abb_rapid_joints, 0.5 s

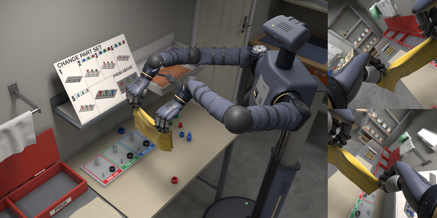R joints 81 19 -65 73 69 -64 6, 679 -8 474, 12 8 -99, 72 68 14, 0, tips 16 38 125, 21 50 126, 4 47 125, -12 47 122, -27 49 110. L joints 111 29 -107 107 63 -92 106, 575 137 472, 11 8 -99, -86 -49 -14, 0, tips 15 -45 122, 22 -56 126, 5 -53 124, -13 -48 122, -27 -50 109. Torso joints 900. Base. Camera 700 1225 1431, -9 -78 -62, -100 8 4
T_ROB_R: MoveAbsJ [81.2,19.5,-65.0,73.3,69.0,-63.7,6.3], vmax, fine, tool0;
T_ROB_R: g_MoveTo 0.0;
T_ROB_R: Set_thumb [15.8,38.4,124.5];
T_ROB_R: Set_index [21.3,50.1,125.6];
T_ROB_R: Set_middle [4.2,47.0,125.2];
T_ROB_R: Set_ring [-12.4,46.8,122.0];
T_ROB_R: Set_little [-27.1,49.2,109.5];
T_ROB_L: MoveAbsJ [111.5,29.2,-107.0,106.5,63.2,-91.9,106.2], vmax, fine, tool0;
T_ROB_L: g_MoveTo 0.0;
T_ROB_L: Set_thumb [15.1,-44.6,122.3];
T_ROB_L: Set_index [22.0,-55.8,125.9];
T_ROB_L: Set_middle [4.8,-52.9,124.5];
T_ROB_L: Set_ring [-12.8,-48.2,121.7];
T_ROB_L: Set_little [-27.4,-50.1,109.1];
Set_torso [899.9];
Set_base [0.0,0.0,0.0];

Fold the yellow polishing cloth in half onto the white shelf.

T_ROB_R: MoveAbsJ [79.6,32.1,-62.5,98.6,55.3,-65.9,30.4], vmax, fine, tool0;
T_ROB_R: g_MoveTo 0.4;
T_ROB_R: Set_thumb [20.8,78.5,101.5];
T_ROB_R: Set_index [17.9,25.8,113.2];
T_ROB_R: Set_middle [4.9,35.0,118.1];
T_ROB_R: Set_little [-27.0,49.2,109.5];
T_ROB_L: MoveAbsJ [116.4,29.5,-105.8,115.4,57.2,-92.4,103.7], vmax, fine, tool0;
T_ROB_L: Set_thumb [20.3,-76.9,103.2];
T_ROB_L: Set_index [19.0,-33.1,115.4];
T_ROB_L: Set_middle [5.0,-42.7,119.3];
T_ROB_L: Set_ring [-12.8,-49.0,121.7];
T_ROB_L: Set_little [-27.0,-50.8,109.1];
